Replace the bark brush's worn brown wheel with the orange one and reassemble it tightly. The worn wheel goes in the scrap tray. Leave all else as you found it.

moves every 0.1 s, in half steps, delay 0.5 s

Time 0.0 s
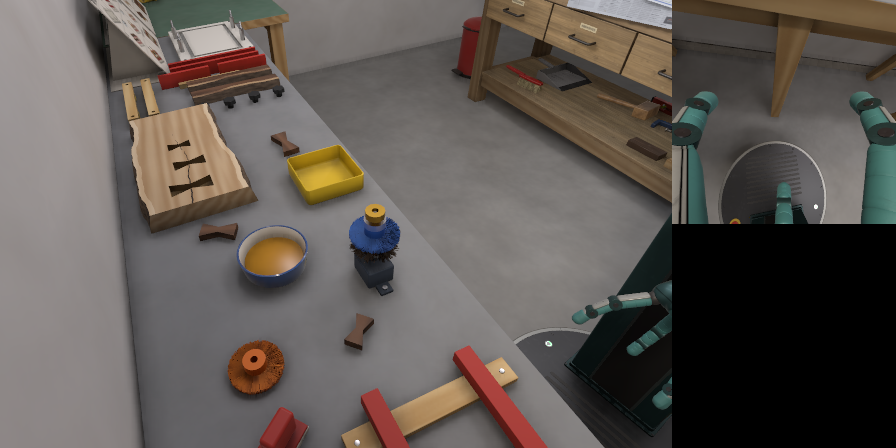C543 R608656337441579481494520598148t500416653i573542653m427542653e666566328

hold
R497496507500502498500t500506500i495497500m505497500
R494492515501504494500t500512500i490494500m510494500
R487482530502506488500t500511500i490494500m510494500
R476470544503512481500t500509500i491495500m509495500
R466456558505518477500t500506500i491495500m509495500
R459446561507522477500t500505500i491495500m509495500
R455442560507524477500t500505500i491495500m509495500
R454440554505526477500t500507500i491495500m509495500
R453438550505530479500t500508500i491495500m510495500
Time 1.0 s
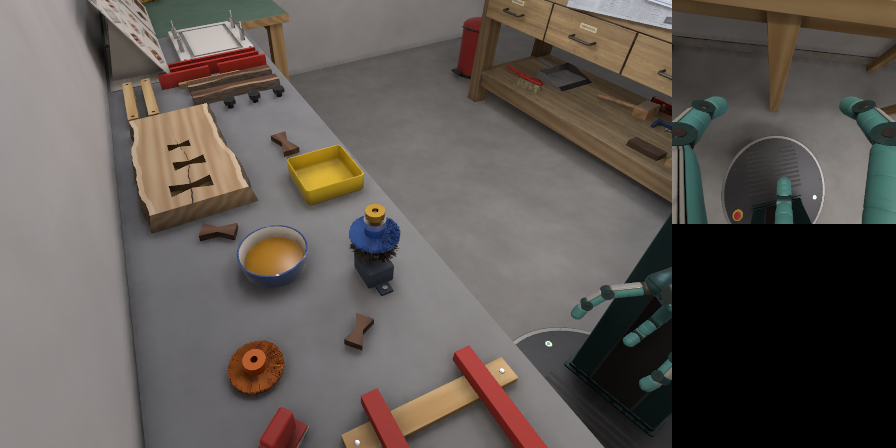C543 R606654342446583484499519598128t500427653i563536653m437536653e669566330

R452436542503532481500t500508500i490494500m510494500
R449434534501532482500t500508500i490494500m510494500
R443434527502532484500t500508500i490494500m510494500
R440436519500534486500t500508500i490494500m510494500
R439438511498536488500t500508500i489494500m511494500
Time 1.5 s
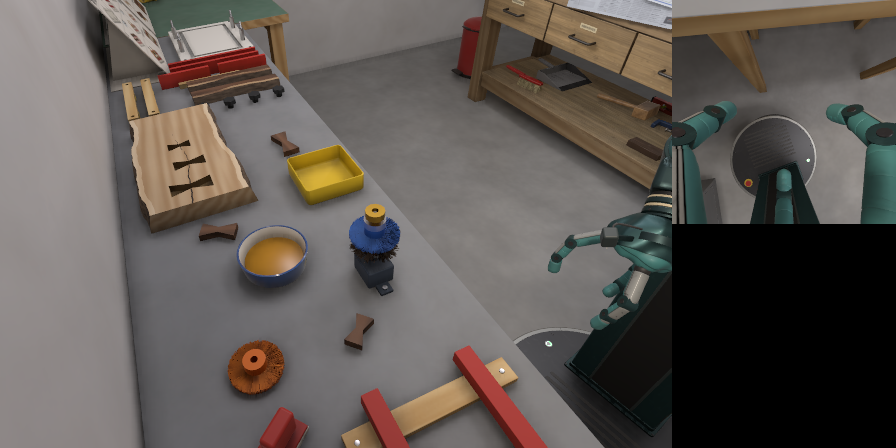C543 R595639357463593498524512596102t500437653i550529653m450529653e673568340

R434440502496536488500t500511500i495497500m505497500
R430442493494536489500t500512500i495497500m505497500
R425444483493536491500t500513500
R421446474493536491500t500504499i491495498m508495498
R419448460491534491500t500514495i480488491m520488491
